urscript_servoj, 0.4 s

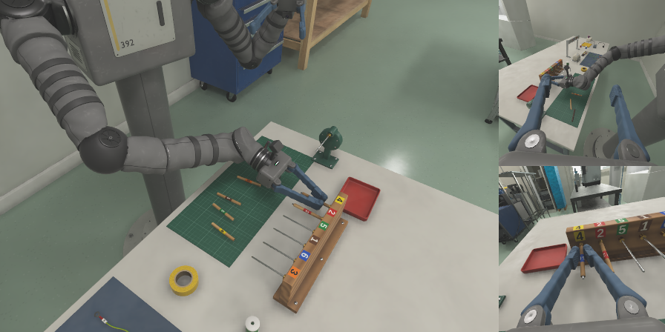R joints 63 5 -103 82 5 -78 -55, 655 131 64, 93 26 -26, 27 -96 0, 7. L joints -7 30 60 142 -100 116 -65, 301 297 338, 52 -81 -26, -85 -53 -5, 124. Camera 937 -356 697, -54 48 -70, 65 76 2
servoj([1.0995, 0.0853, -1.8017, 1.4297, 0.0870, -1.3539, -0.9655]) # right
rq_move(241) # right
servoj([-0.1211, 0.5194, 1.0428, 2.4748, -1.7536, 2.0235, -1.1319]) # left
rq_move(0) # left

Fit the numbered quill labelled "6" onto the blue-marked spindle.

servoj([1.0913, 0.0961, -1.7985, 1.4588, 0.0876, -1.3767, -0.9651]) # right
rq_move(255) # right
